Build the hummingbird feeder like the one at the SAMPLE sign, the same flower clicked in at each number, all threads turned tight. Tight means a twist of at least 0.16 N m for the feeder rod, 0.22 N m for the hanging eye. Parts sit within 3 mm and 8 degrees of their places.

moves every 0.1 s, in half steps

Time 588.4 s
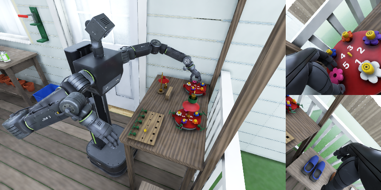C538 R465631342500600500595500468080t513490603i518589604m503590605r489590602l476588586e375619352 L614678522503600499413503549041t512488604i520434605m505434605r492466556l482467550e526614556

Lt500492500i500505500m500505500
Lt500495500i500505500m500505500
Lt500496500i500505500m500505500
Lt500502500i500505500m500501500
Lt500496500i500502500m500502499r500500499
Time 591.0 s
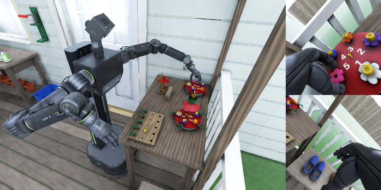C538 R465631342500600500595500468080t513490603i518589604m503590605r489590602l476588586e375619352 L614676521503600499413503549042t512488604i519434606m505433606r492466555l482467549e525613557

L449452445e479472524
L427466421500504500500e478480526
L413478406498504500500e481494523
L410484401498506500500
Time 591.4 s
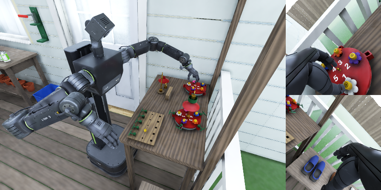C538 R465631342500600500595500468080t513490603i518589604m503590605r489590602l476588586e375619352 L603669509503600499414503551042t512488604i519434606m505433605r492466555l482467550e521610562

L409482399
L409484399500506500500
L409484399498506500500
L409484399498506500500
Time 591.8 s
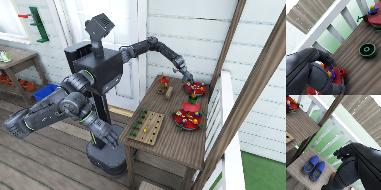C538 R465631342500600500595501468080t513490603i518589604m503590605r489590602l476588586e375619352 L587666491504600498416504553042t512488604i519434606m505433605r492466555l482467550e520609563

L409484399498506500500e522482472
L409484399e529478460
L410486401500506500500e532476455
L408488401e538480443
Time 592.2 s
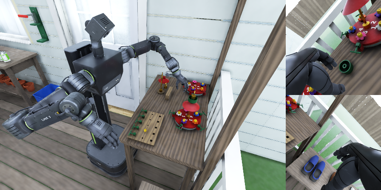C538 R465631342500600500595501468080t513490603i518589604m503590605r489590602l476588586e375619352 L571664472504600498417505556042t512488604i519434606m505433605r492466555l482467550e525606557

L410488401498506500500e540480435
L410490401498506500500e541480424
L410492401e542480409
L410494401500506500500e539480400
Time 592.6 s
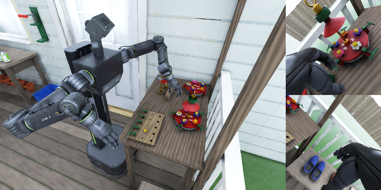C538 R465631342500600500595500468080t513490603i518589604m503590605r489590602l476588586e375619352 L555662454504600498419505558042t512488604i519434606m505433605r492466555l482467550e532602543

L410498401498506500500e534482389
L410502401498506500500e528480380
L410512403e522486373
L413524404498504500500e515500369
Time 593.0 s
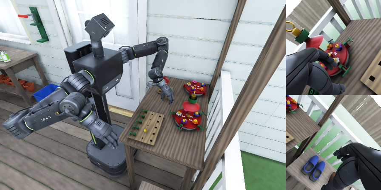C538 R465631342500600500595500468080t513490603i518589604m503590605r489590602l476588586e375619352 L539663436505600497421505561042t512488604i519434606m505433605r492466555l482467550e538599522

L413534406498506500500e507512369
L413538406498506500500e490494358
L414538408498506500500e477490357
L414538408e462486355
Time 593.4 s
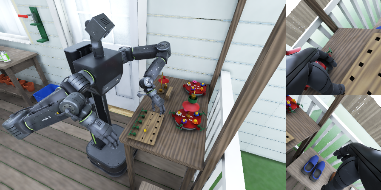C538 R465631342499600500595501468080t513490603i518589604m503590605r489590602l476588586e375619352 L523669418504600497423505563042t512488604i519434606m505433605r492466555l482467550e537598496

L414536408498504500500e454496363
L418536409498506499500e451514376
L429530423e455526400
L444524440e463528427
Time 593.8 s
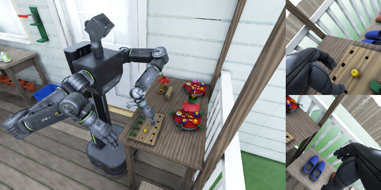C538 R464631342500600500595500468080t513490603i518589604m503590605r489590602l476588586e375619352 L508676401505600497424506565042t512488604i519434606m505433605r492466555l482467550e529599474

L467514465498502500500
hold
L496500499
hold
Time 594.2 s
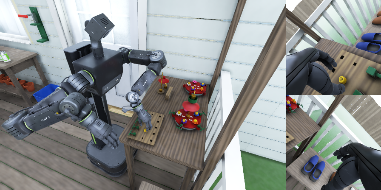C538 R465631342500600500595500468080t513490603i518589604m503590605r489590602l476588586e375619352 L504678396505600496425506566042t512488604i519434606m505433605r492466555l482467550e526602468

hold
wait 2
L501498504
L503498505
hold
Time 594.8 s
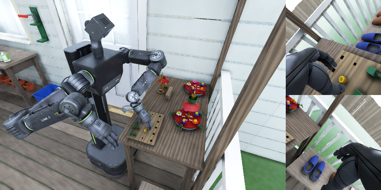C538 R465631342500600500595500468080t513490603i518589604m503590605r489590602l476588586e375619352 L504678397504600496425506566042t512488604i519434606m505433605r492466555l482467550e526602469

hold
hold
L500516502t500497500i500504499m500502500
L502532501t500495500i500506499m500505500
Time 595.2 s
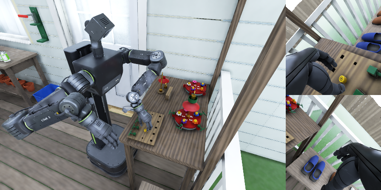C538 R464631342500600500595500468080t513490603i518589604m503590605r489590602l476588586e375619352 L505680397505600496425506566039t512487605i519436605m505434605r492466555l482467550e526602469

L502542501t500495500
L503538503t500495500m500504500
L501526504m500501500
Lt501495499i500502500m500502500r500500498l500499499
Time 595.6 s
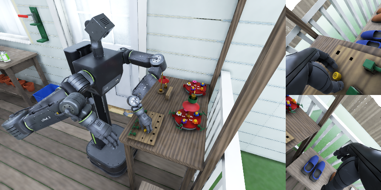C538 R465631342500600500595500468080t513490603i518589604m503590605r489590602l476588586e375619352 L505686397504600496425506566029t513481605i519440605m505439605r492466555l482467550e526607468

Lt500499499i500499500m500500501r499500500l500500501
Lt500495499i500501500m500503500r500500499l500500499
Lt500502501i500500501m500501500r500500501l500500501
Lt500498500i500501500m500502499
L499498502t500498501i500503500m500505500
Lt500492500i500509500m500510500
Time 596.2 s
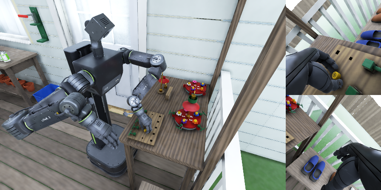C538 R465631342500600500595500468080t513490603i518589604m503590605r489590602l476588586e375619352 L505686397504600496425506566022t513477604i519442605m505444605r492466555l482467550e526608468

Lt500499500i500501500m500500501
Lt500493498i500504499m500502499r500500499l500500499
Lt500497500i500504500m500504500r500500501l501500500
Li500504500m500505500r500500501
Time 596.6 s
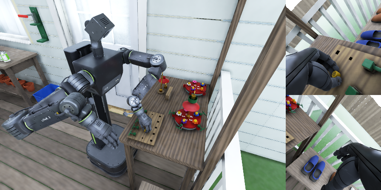C538 R465631342500600500595500468080t513490603i518589604m503590605r489590602l476588586e375619352 L505686397504600496425506566012t513472604i520448605m505448606r492466555l482467550e526608468

Lt500504501i500504500m500499500
Lt500498499i500500499m500501499r500500499
Lt501492497i500502499m500503498r500500498l500500498
L500496502t500493498m500504499r500500497
